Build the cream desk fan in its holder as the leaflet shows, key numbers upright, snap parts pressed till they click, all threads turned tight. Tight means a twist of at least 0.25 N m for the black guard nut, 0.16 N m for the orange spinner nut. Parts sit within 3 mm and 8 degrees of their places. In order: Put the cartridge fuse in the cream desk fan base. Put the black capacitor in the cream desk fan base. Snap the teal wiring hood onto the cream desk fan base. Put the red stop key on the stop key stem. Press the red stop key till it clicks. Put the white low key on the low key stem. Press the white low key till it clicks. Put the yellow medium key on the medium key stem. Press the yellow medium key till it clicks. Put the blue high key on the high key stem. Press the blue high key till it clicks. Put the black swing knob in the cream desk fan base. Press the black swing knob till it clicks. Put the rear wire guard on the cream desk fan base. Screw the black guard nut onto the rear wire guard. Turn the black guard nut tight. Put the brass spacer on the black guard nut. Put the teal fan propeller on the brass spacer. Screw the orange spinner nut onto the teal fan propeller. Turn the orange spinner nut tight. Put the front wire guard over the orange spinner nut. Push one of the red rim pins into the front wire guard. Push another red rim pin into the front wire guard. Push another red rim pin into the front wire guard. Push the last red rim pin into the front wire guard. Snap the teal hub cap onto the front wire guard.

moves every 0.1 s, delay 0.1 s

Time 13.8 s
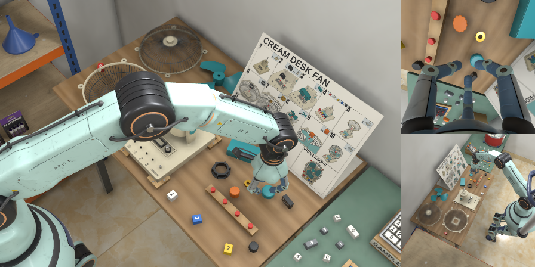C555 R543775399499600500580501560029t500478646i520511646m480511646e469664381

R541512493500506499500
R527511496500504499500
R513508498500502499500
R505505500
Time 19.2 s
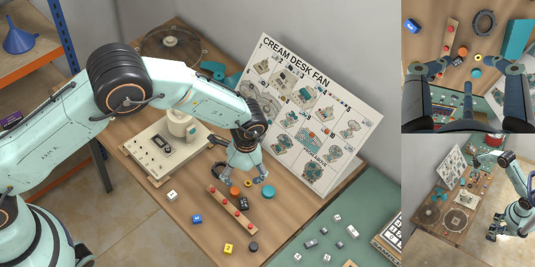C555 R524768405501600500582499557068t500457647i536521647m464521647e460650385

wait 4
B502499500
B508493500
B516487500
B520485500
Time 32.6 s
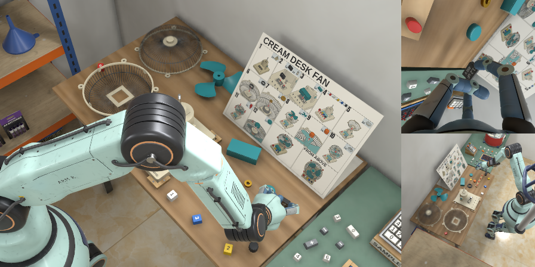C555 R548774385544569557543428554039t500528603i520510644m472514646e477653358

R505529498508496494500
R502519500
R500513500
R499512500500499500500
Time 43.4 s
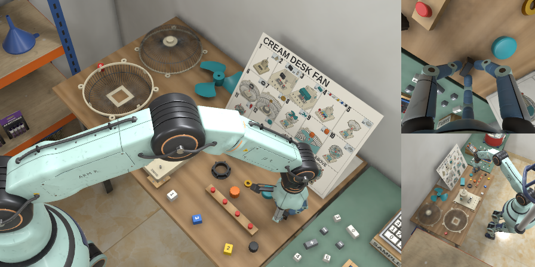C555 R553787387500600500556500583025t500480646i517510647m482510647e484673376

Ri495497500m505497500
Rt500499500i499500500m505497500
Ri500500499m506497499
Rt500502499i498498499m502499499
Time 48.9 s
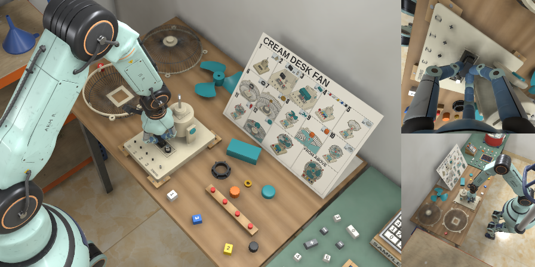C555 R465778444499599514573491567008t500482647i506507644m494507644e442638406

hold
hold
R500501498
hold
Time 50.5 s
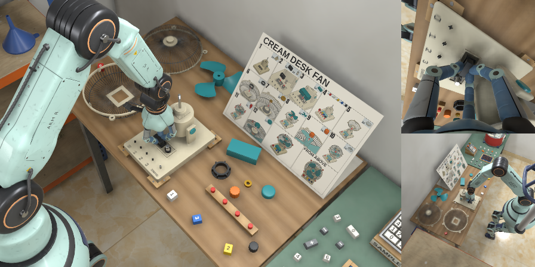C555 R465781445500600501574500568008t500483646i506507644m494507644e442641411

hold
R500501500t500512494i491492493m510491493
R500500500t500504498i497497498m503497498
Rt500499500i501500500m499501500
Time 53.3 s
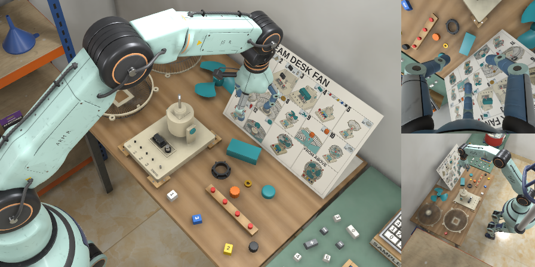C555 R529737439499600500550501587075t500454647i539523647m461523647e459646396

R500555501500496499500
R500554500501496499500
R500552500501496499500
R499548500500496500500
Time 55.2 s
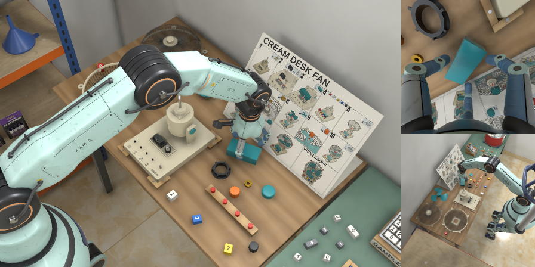C555 R530784440500600500539500592075t500454647i539523647m461523647e470669403

R500504500
hold
R500501500
hold
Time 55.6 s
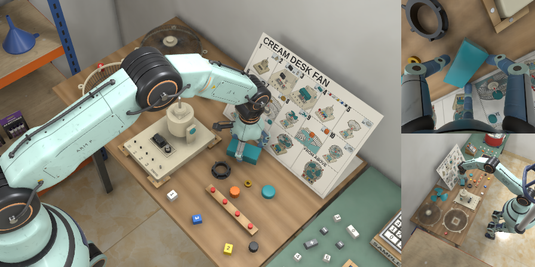C555 R530786440500600500539500592075t500454647i539523647m461523647e471670404

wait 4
Rt500505500i496498500m504497500
hold
Rt500505500i496498500m504497500
Rt500505500i496497500m504498500
Rt500505500i496497500m505498500
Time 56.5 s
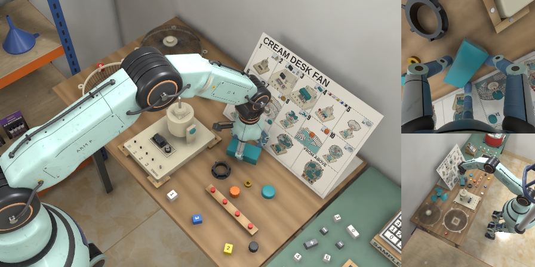C555 R530786440500600500539500592067t500459647i536521647m464520647e471670404

Rt500500499i496497500m504498500
Rt500499500i495497500m499500500
Rt500502500i499499500m501499500
Rt500508499i496498499m506496499
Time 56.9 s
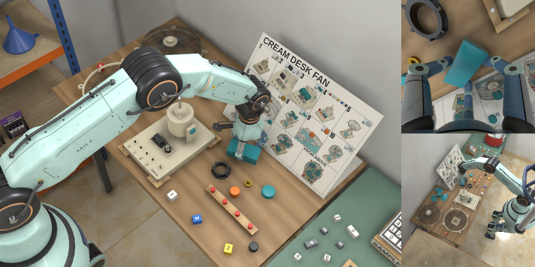C555 R530786440500600500539500592062t500459647i532519647m467520647e471670404

Rt500513497i491494497m512492497
Rt500514496i488491495m514491495
Rm510491496
R498495498500501500500t500514497i492489497
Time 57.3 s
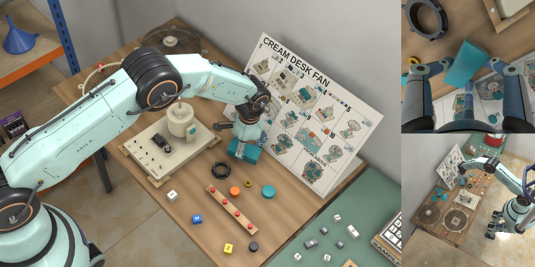C555 R530786440500600500539500592053t500462647i528519646m474518645e471670404

R495485496i496490499m502490499
R487477490500503500500i498490499
R475474482500505500500
R465473476500506501500i498489498m502490498
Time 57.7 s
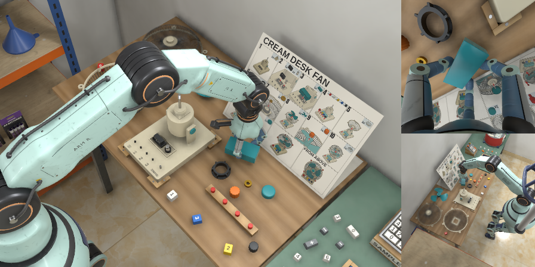C555 R527781438501600501542499591050t500461647i524517645m476517645e468663402

R462475473500507501500
R460475475499507501500i499489498m501489498
R457475480499507501500
R455474488499507501500i500489498m500489498
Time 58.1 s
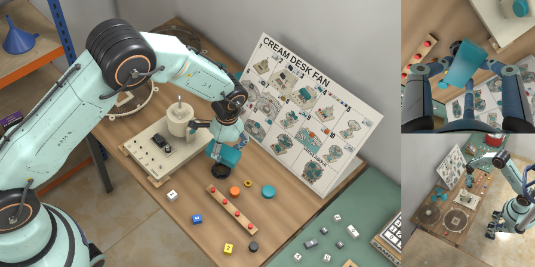C555 R511769427501600501550499586050t500460647i525517645m476517645e458644396

R454474498499507501500
R455473509500506501500m499489499
R458475519500506501500
R460479527499507502500
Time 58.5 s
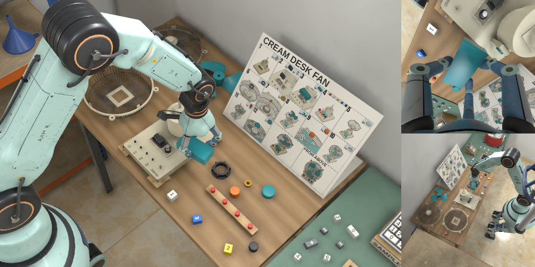C555 R491758426501600501559499581050t500460647i525516645m476516645e444629392

R460483533499507502500
R464498532500507501500
R469519528500507501500
R479535519500507501500
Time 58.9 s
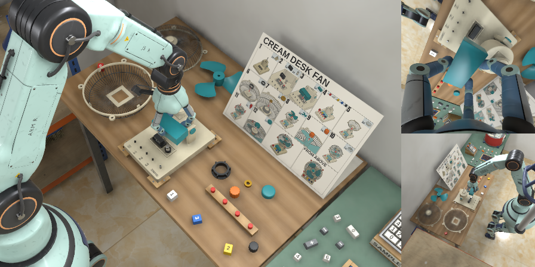C555 R474752438501600500567500574050t500460647i525516645m475516646e434625394

R491541509501506501500
R497536503501504500500
R500523500501502500500
R500512500
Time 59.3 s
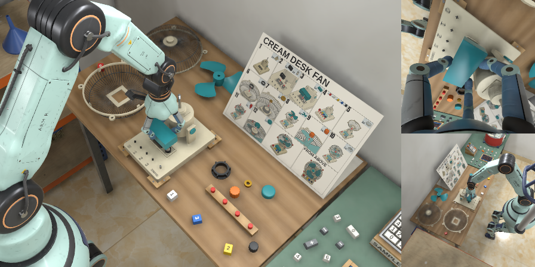C555 R469767443500600500573500568051t500460647i525516645m474516646e438633404

R500506500t500516496i500490499m501490498
hold
hold
R500500500
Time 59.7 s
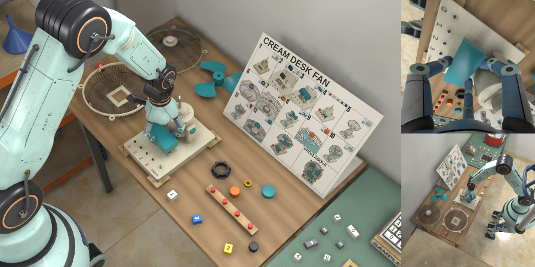C555 R469771443500600500574500567051t500459647i526516646m475516646e440635405

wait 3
R500501500499501499500
R499503500499501497500
R498504500499500496500
R498504500500500497500
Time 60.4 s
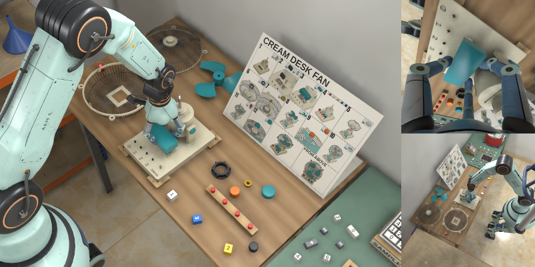C555 R469771443502600499574499567051t500459647i526516646m475516646e439635406

R499504500500500498500
R500505500499500498500
R499505500
R499504500
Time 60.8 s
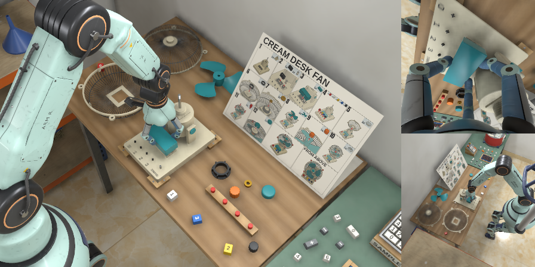C555 R468773443506600499574497567051t500459647i526516646m475516646e439636407

R500504500
R500505500
R500505500
R500504500
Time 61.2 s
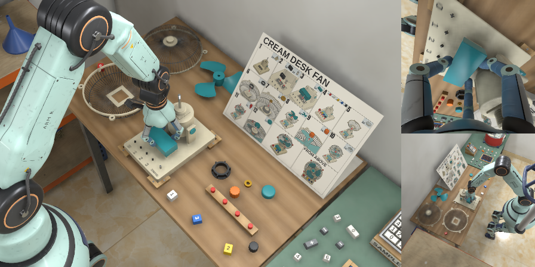C555 R468776443506600498574497567051t500459647i526516646m475516646e439638408

R500504500
R500504500
R500503500
R500503500
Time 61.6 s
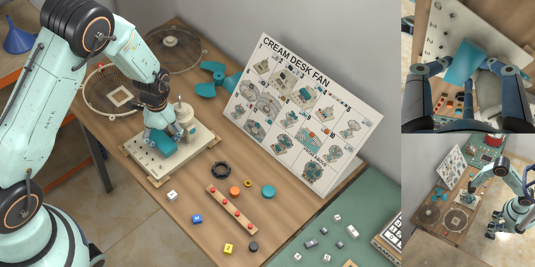C555 R468777443506600498574497567051t500459647i526516646m475516646e440639409

hold
R500500500
hold
R500500500
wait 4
R500500501
R500500503501501500500
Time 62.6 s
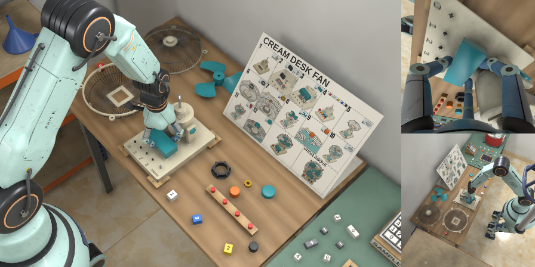C555 R468778443506600498574497567051t500459647i526516646m475516646e440639410

R501500503
R501500502500500500500
R500501502498500500500
R500502502497500501500
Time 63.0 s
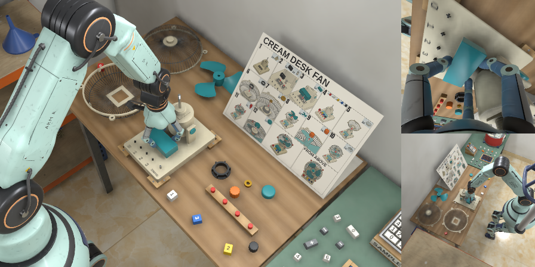C555 R468778444506600499575496566051t500459647i526516646m475516646e440639410

R500502502497500501500
R500502501498500501500
R500502500498500501500
R500503499
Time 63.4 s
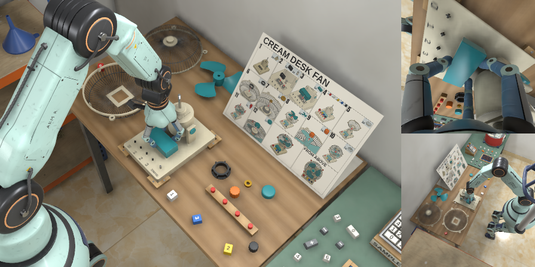C555 R468779444505600495575500567051t500459647i526516646m474516646e440641411

R500503500
R500503500
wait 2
R500504499t500527491i492486495m509485494
R500506499t500539483i479478486m522478485
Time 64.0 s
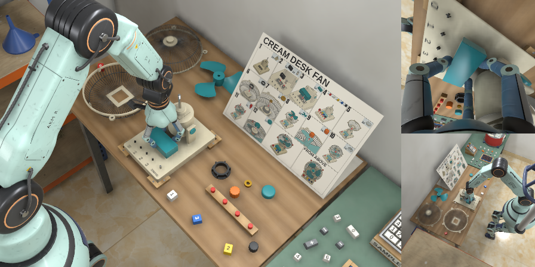C555 R468779444504600493575501567051t500459647i525515646m475516646e441642412

R500508500t500544478i472475480m529474479
R500509500t500542479i474474481m527474480
R500510500t500539482i478473483m522473483
R501511500i482472484m517472484
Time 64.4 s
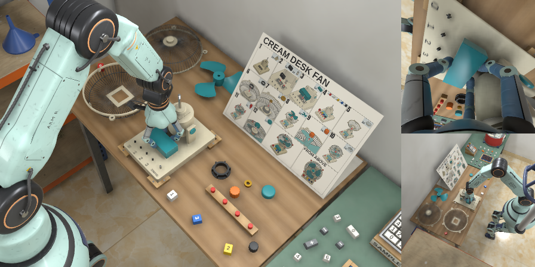C555 R468780444504600493575502567042t500462646i518516643m483517643e441642412

R501513500t500538484i473478479m526478479
R500514500
R500515500
R501514501i483478485m519478484
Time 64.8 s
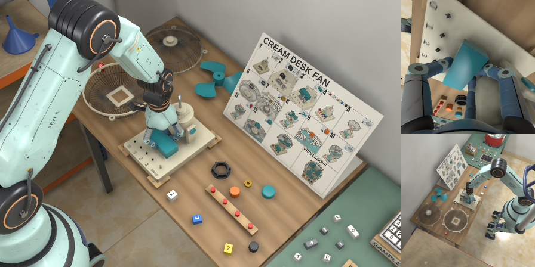C555 R468782444503600493575502566036t500462645i509517640m489517640e442643413

R501515501
R500517501
R500518501i486479487m518478486
R501519501
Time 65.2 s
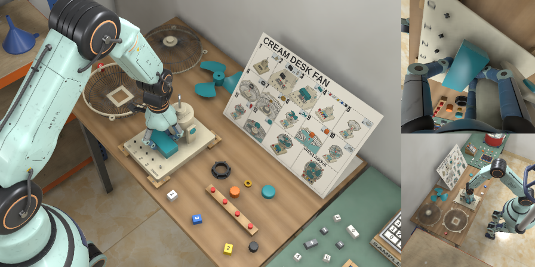C555 R468782444504600493575501566034t500462645i505517638m491517638e442644414

R501521501
R500522501
R501501502500500500500
hold
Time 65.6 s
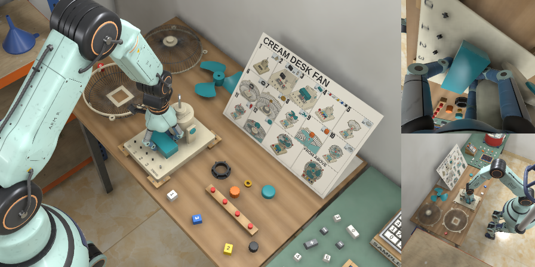C555 R468784444505600494575501566034t500462645i504517637m492517638e442645414

R501502502500499500500
hold
hold
hold
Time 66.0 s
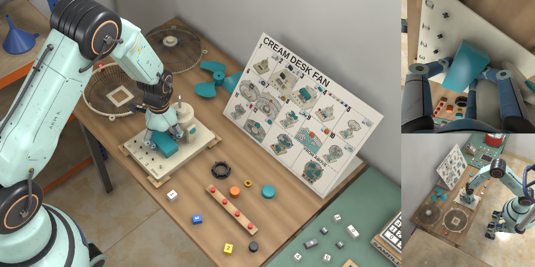C555 R468783444504600493575501566034t500461646i505517638m493517639e442644414

R500502501t500531488i488485490m514484488
R500501501t500513497i496494497m505493497
Rt500499500i501500500m499500500
R500500501t500497500i502501500m498501500
Rt500495500i504502501m496502501
R500498501t500488500i525508506m477510505
R500491501i533511507m468511506
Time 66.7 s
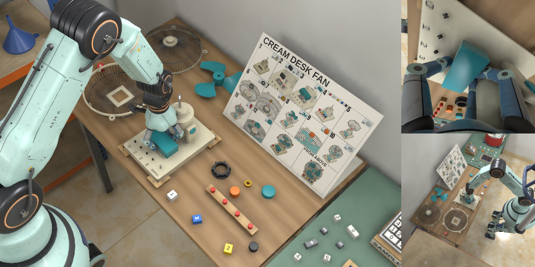C555 R468783444504600493575501566038t500458646i507518638m491517639e442644414

R500483500t500497501i529505506m465512505
R497475496t500505500i514500502m481502502
R493471493t500506500i504497501m496497501
R489475490m504495501
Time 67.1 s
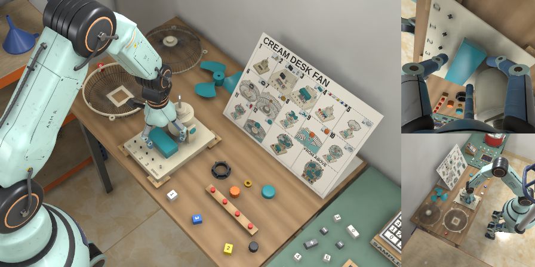C555 R468776444504600493575501566082t500451647i539525646m457528646e440639410

R487485488
R491496491
R495503496i500499500
R498504499
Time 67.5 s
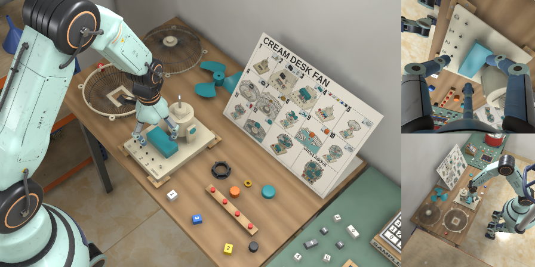C555 R463769439504600493575501566075t500454646i539523646m460523647e435632405

R500502500
hold
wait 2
Rt500495502i505503502m495503501
Rt500483504i515509503m485508503
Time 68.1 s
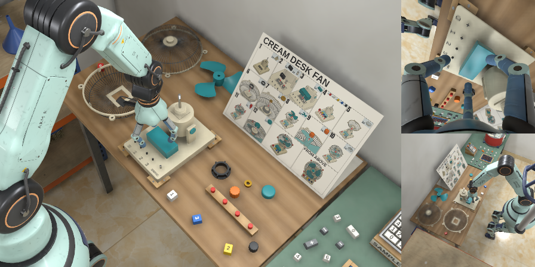C555 R463770439504600493575502566075t500455646i539523646m461523647e435633406

Rt500473502i524514501m475514501
Rt500475499i525514498m475514498
Rt500480497i517510497m483510497
Rt500489497
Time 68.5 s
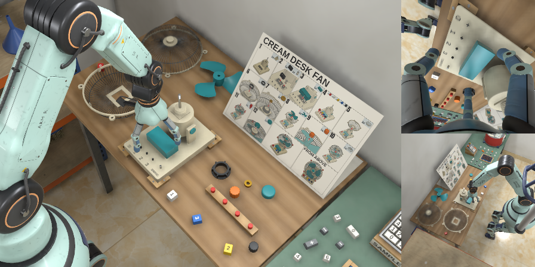C555 R463770439504600493575502566128t500428649i562536649m437536649e435633406

hold
Rt500499500
R500498500t500506500i495497500m505497500
R500489500500499500500t500514500i490494500m510494500
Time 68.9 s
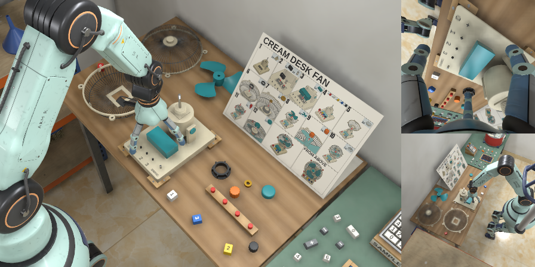C555 R463770439504600493575502566142t500417646i571541647m429541647e435633406

R499478501500498500500i490494500m510494500
R494468509501497500500t500509499i491494499m509495499
R487465520501496501500t500506500i490494500m509495500
R479475532500495501500t500505500i490494500m510495500
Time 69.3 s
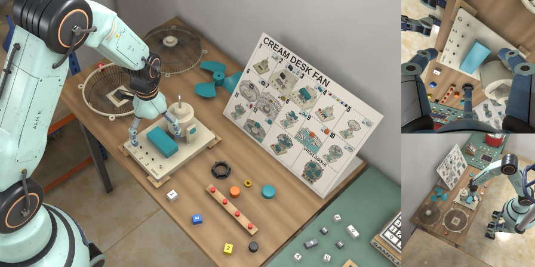C555 R462761441504600494573501568120t500432647i559534647m441534647e431628401

R474489541500495501500t500505500i489494500m510494500
R471500546501494501500t500506500i490494500m510494500
R472506545501495501500t500508500i490494500m510494500
R472509544501495501500t500509500i489494496m510494498
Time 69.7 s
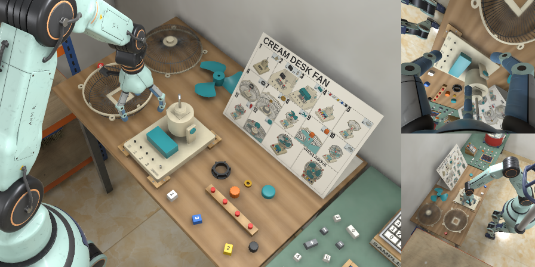C555 R451754457504600495567501574096t500439647i546526647m453527647e425628406

R471511544501494501500t500509500i489494493m510494494
R471512544502495501500t500509500i488494487m510494490
R471512545502495501500t500509499i490494490m511494488
R472512545502495501500t500512493i491495494m510494492
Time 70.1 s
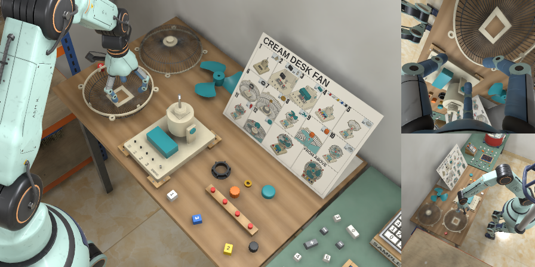C555 R439759476503600496562501579067t500450647i531518639m467519641e421636418

R472512545502495501500t500512490i496497498m509495496
R472512544502494501500t500512488i495497499m502499499
R472512544501494501500t500510492m503498499
R473512543501495501500t500508496
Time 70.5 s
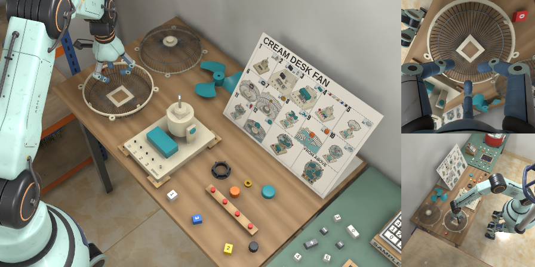C555 R426764496502600498555501584042t500466636i523513633m477513633e415648430

R472514544502495501500t500506499
R472517544502495501500t500496503i496498498m504498498
R474520542502495501500t500502499i488493493m513493493
R479524533502495501500t500503499i501500500m500500501
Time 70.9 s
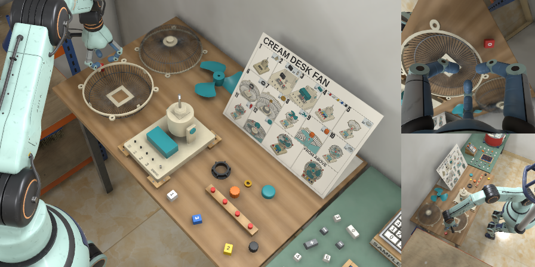C555 R414770515501600498548501588034t500473633i520512632m479512632e409665441

R485528524501495501500
R492523513
R498515505502499500500
R501508501502499500500i501501501
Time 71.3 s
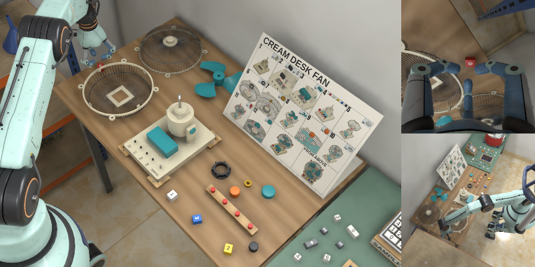C555 R406781526500600499543501590031t500476632i520511632m480511633e404684447

R501505500
hold
hold
hold
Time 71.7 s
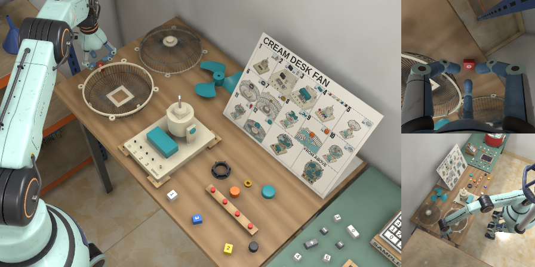C555 R407783527500600500542500591032t500476632i521512633m480512633e404685447

hold
hold
R502505500
R503510501
R503513501
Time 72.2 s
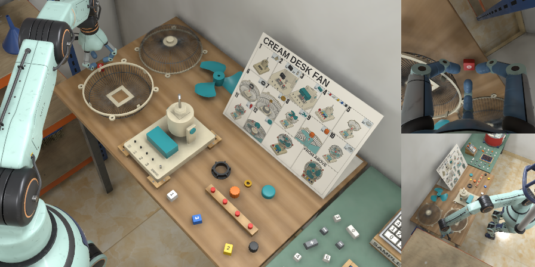C555 R407785527500600500542500591032t500476632i521512633m480512633e404685447

R501513501
R500511500
R500506501
R500503500
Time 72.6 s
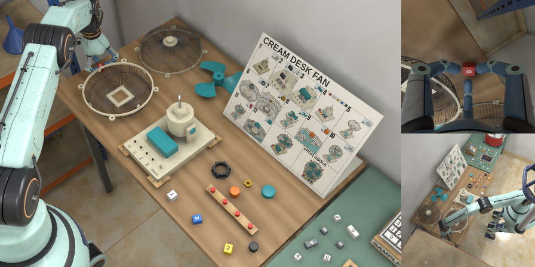C555 R408789527500600500542500591032t500476632i521512633m480512633e405690448

R500502500
hold
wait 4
Rt500505500i496498500m505497500
hold
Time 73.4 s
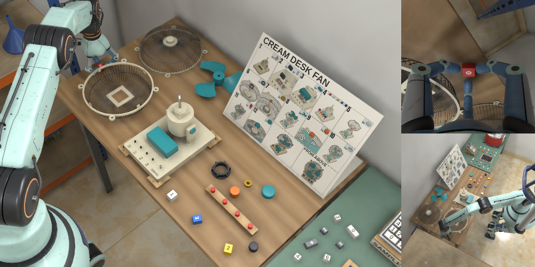C555 R408790527500600500542500591032t500476632i521512633m480512633e405691448

Rt500505500i496498500m505497500
Rt500501500m505497500
Rt500498500i500499500m505497500
Rm505497500
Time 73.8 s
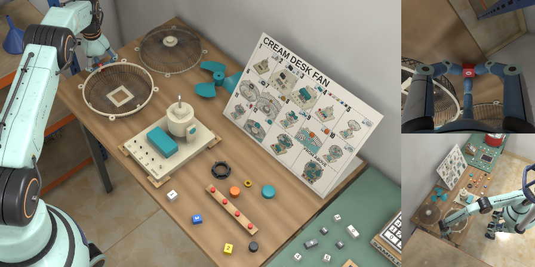C555 R408790527500600500542500591023t500480633i518511633m485509633e405690448

Rt500502499i497498498m502499498
Rt500505498i494497496m504498496
R500495500i493497496
R500485500t500504498i494496497
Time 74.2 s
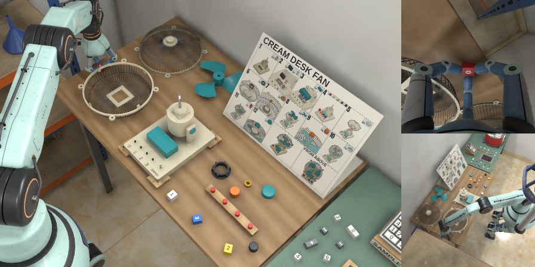C555 R408790527500600500542500591022t500479633i518511633m487507632e405690448

R494475495
R484470487
R474474479499501500500i494496496
R466486472t500505497i493495495
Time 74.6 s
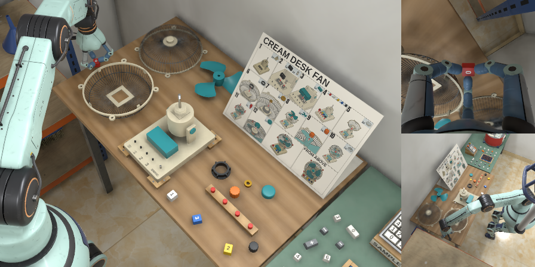C555 R404780524500600501542499591022t500479633i518511633m487507632e404679446

R461498469t500504497i494496496
R460507468t500505497
R468517474t500504497m504499498
R479526483m503499498
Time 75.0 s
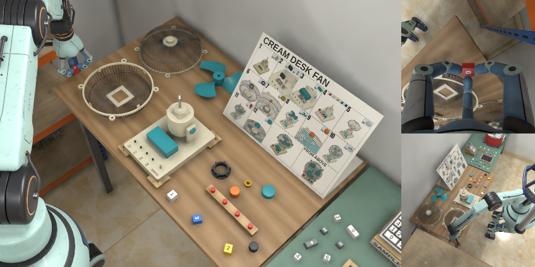C555 R388779511500600500543500591022t500479633i518511633m487507632e396665441

R488527490
R495519497t500504498
R499511499
R500505500
